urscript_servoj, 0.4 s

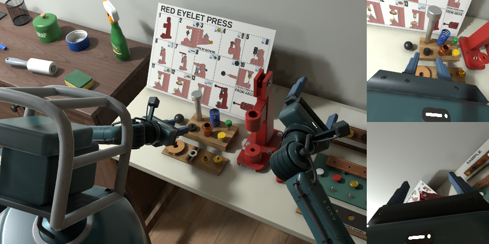R joints 66 47 -53 118 21 -58 -80, 594 -150 1163, 96 26 -14, 9 -71 -70, 100. L joints 40 55 -60 118 11 -64 -111, 534 243 889, 82 3 -58, 4 -100 -1, 42. Torso joints 380. Base. Camera -99 -454 1877, 48 51 -72, 65 -75 -10
servoj([1.1451, 0.8154, -0.9271, 2.0602, 0.3583, -1.0073, -1.3936]) # right
rq_move(23) # right
servoj([0.7050, 0.9685, -1.0545, 2.0668, 0.1882, -1.1256, -1.9300]) # left
rq_move(158) # left
set_torso([0.380])
set_base([0.000, 0.000, 0.0000])

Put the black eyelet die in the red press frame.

servoj([1.2287, 0.8420, -1.1530, 2.0004, 0.7597, -0.8751, -1.8968]) # right
servoj([0.7049, 0.9685, -1.0528, 2.0652, 0.1889, -1.1230, -1.9290]) # left
